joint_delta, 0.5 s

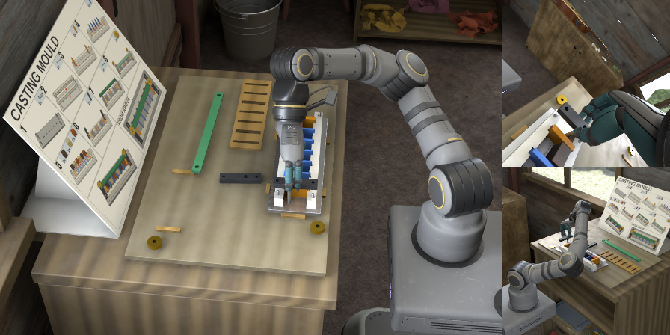R joints 68 71 120 100 -36 86 -42, 385 68 88, -1 2 -100, -1 100 2, 13, tips 13 27 104, 20 53 105, 5 53 105. Torso joints 360. Base. Camera 360 1114 1112, 7 -72 -69, -100 -9 -1

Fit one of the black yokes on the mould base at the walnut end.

R504515483519495490494487t502516494i499492497m500492497 B500500500
